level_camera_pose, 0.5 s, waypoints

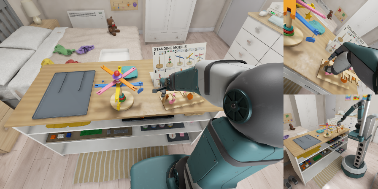R 118 558 481, -1 100 2, -6 -2 100, 14, tips 15 27 124, 15 67 126, 7 44 74. Base. Head -5 50. Camera 1525, 0 77 64, 100 0 0
R530639370499600502494498600014t500500500i500500500m500500500 B500500500 E500500

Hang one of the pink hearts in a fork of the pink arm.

R554646379501600502515498599014
